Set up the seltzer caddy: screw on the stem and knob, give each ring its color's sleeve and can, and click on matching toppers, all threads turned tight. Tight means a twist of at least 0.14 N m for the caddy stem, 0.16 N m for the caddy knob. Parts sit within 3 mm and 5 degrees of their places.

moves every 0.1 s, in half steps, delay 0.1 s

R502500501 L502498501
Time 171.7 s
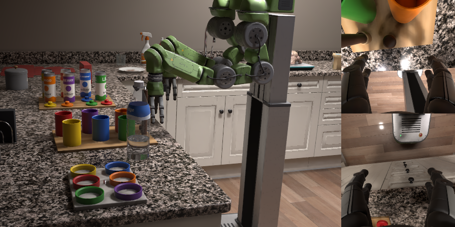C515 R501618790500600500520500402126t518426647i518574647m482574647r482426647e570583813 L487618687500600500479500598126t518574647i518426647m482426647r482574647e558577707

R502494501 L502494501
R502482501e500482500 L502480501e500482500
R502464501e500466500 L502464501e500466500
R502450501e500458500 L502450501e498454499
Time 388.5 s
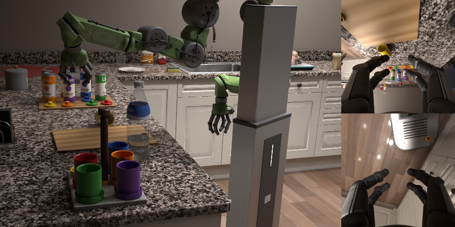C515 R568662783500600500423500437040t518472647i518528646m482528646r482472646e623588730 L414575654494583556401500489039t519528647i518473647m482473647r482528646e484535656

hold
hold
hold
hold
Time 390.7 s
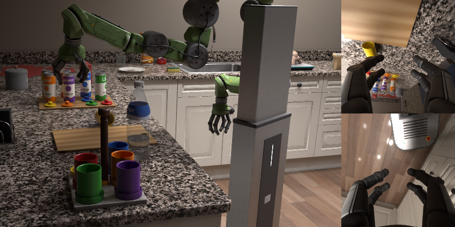C515 R568662783500600500423500437040t518472647i518528646m482528646r482472646e623588730 L405576660482593531415501448068t519543647i518458647m482458647r482541647e485541664

L463526549474426476500
L470532550477426473500
L473536547481426469500r500501500e442476540
L479540544484428466500e432478531
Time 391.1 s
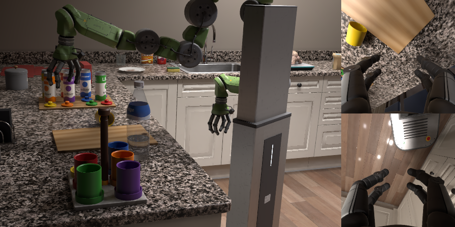C515 R568662783500600500423500437040t518472647i518528646m482528646r482472646e623588730 L397583671494600504460501408081t519548647i518452647m482452647r482548646e475538677

L485542543490428465500e423478525
Re500502500 L491542542494428462500e422480517
L504540540500428462500e428476508
Re500498500 L519536540506428461500e443478497
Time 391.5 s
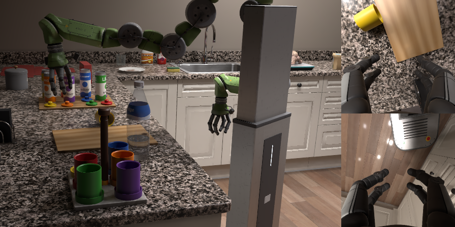C515 R568662783500600500423500437040t518472647i518528646m482528646r482472646e623588730 L394591679518598501504500400081t519548647i518452647m482452647r482548647e462535680

L534528535512428462500e463486486
L545518529516428463500e484496474
L554514524521430464500e509514466
Re498498502 L558510519525430468500e530528461
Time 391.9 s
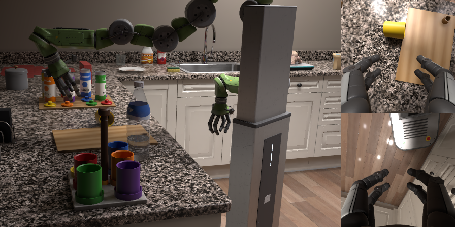C515 R568662783500600500423500437040t518472647i518528646m482528646r482472646e623587730 L403597687540587529559500419081t519548647i518452647m482452647r482548647e455532676

Re502502502 L561510516530428473500e556546458
L559508513531430477500e577562461
L552508510527442481500e578566471
L542506507522456488500e568558483
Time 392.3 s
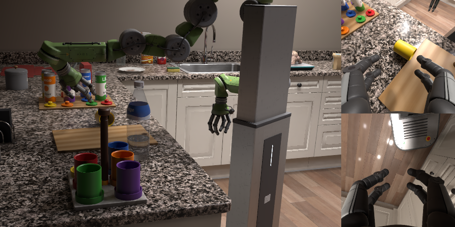C515 R568662783500600500423500437040t518472647i518528646m482528646r482472646e623587730 L414599691531572562590500455081t519548647i518452647m482452647r482548647e469543669

L525504504515476493500
hold
hold
L500500500500500500500
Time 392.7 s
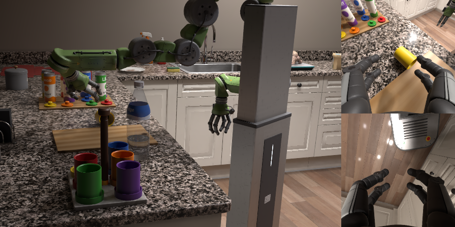C515 R568662783500600500423500437040t518472647i518528646m482528646r482472646e623587730 L417599692526566570594500465081t519548647i518452647m482452647r482548647e474547668

hold
B499499500
B496491501
B490479503
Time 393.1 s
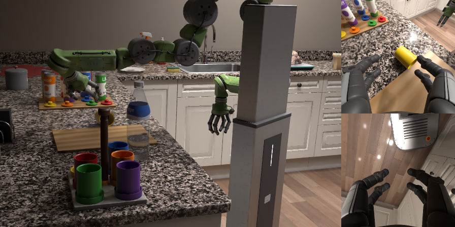C515 R569662783500600501423501437040t518472647i518528646m482528646r482472646e624587730 L417600692526566570594499466081t519548647i518452647m482452647r482548647e476547668

B485469504
B484469504
B489479503
L504498499
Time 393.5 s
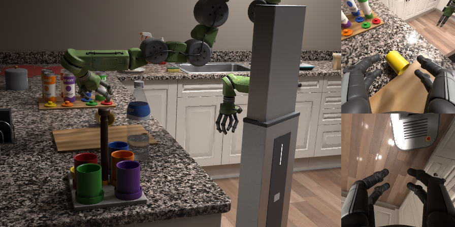C515 R582663788499600500423499436040t518472647i518528646m482528646r482472646e636587735 L432598696525567570594500466081t519548647i518452647m482452647r482548647e489548671

hold
hold
hold
hold
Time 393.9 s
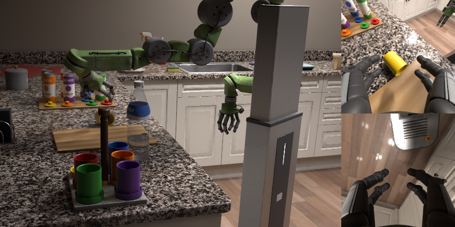C515 R580662787500600501423501436040t518472647i518528646m482528646r482472646e636587736 L429600694525566570594499467081t519548647i518452647m482452647r482548647e488548671

hold
hold
hold
hold
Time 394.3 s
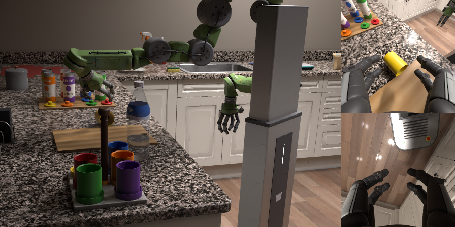C515 R581662788500600500423500436040t518472647i518528646m482528646r482472646e635587735 L431599695525567570594500467081t519548647i518452647m482452647r482548647e488547671

hold
L499504504508486497500
R502500500e498500500 L506506513514470496500e542542500
L513516522522456497500
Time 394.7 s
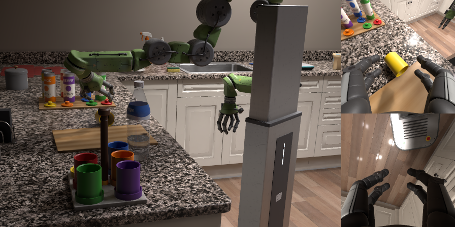C515 R580662788500600501423501436040t518472647i518528646m482528646r482472646e636587735 L430600695521564574596499473081t519548647i518452647m482452647r482548647e489548671

L517528532528446498500
L517538532532442499500
L512540527533444503500
L509538517527452506500
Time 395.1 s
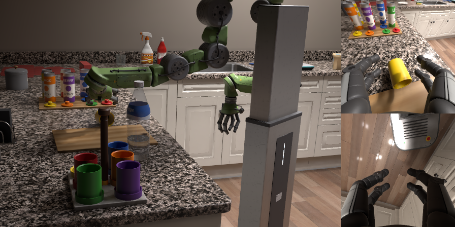C515 R581662788500600500423500436040t518472647i518528646m482528646r482472646e636587735 L431605702491548587599500511081t519548647i518452647m482452647r482548647e506564673

L505532509521464505500
L503518504512480502500
L502504500504492501500
L502498500
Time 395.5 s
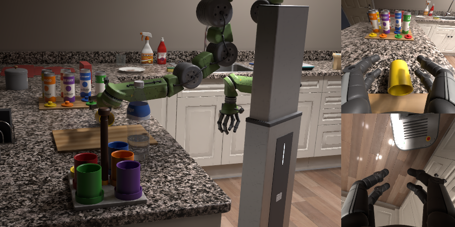C515 R581662788500600500423500436040t518472647i518528646m482528646r482472646e636587735 L431611703470536588595499532081t519548647i518452647m482452647r482548647e519572677

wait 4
L502498502
hold
hold
hold
L510508500500494500500
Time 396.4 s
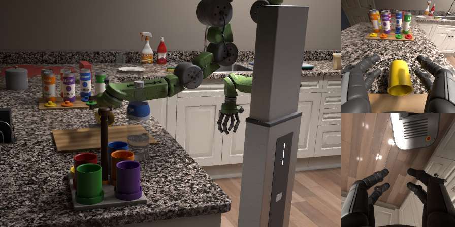C515 R581662788500600500423500436040t518472647i518528646m482528646r482472646e636587735 L431611703470536588595500532081t519548647i518452647m482452647r482548647e520572677

L516520502500488502500
L514534502
L506544501
L502550500
